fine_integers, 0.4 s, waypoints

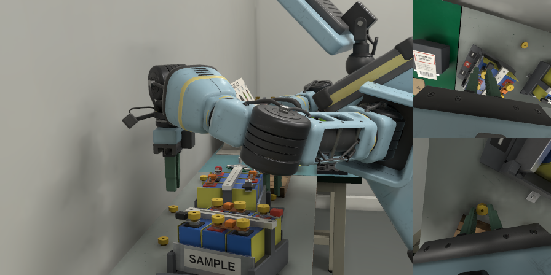R 407 -183 26, 0 0 -100, 67 74 0, 25. L 456 404 203, 0 0 -100, 18 -98 0, 16. Base. Camera -34 1432 511, 37 -91 -18, -93 -37 -2
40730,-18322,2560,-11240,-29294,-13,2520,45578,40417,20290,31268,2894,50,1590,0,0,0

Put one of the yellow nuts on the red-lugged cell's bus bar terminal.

40918,-16094,7560,-9219,-30003,-35,0,45606,40348,20319,31303,2891,51,1590,-9,-20,0
